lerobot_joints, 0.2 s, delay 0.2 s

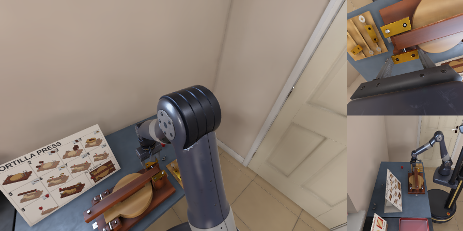R joints -20 31 97 1 52 -3, 445 143 954, 0 1 -100, -39 92 1, 69. Torso joints 527. Base. Camera 25 133 1566, 76 -20 -61, -25 -97 0
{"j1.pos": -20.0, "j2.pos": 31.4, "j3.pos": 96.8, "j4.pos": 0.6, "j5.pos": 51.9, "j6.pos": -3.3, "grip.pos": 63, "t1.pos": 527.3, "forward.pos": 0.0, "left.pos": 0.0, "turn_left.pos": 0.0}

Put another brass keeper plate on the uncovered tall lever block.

{"j1.pos": -20.2, "j2.pos": 31.9, "j3.pos": 97.1, "j4.pos": -0.2, "j5.pos": 51.0, "j6.pos": -3.0, "grip.pos": 54, "t1.pos": 527.3, "forward.pos": 0.2, "left.pos": -0.2, "turn_left.pos": 0.0}
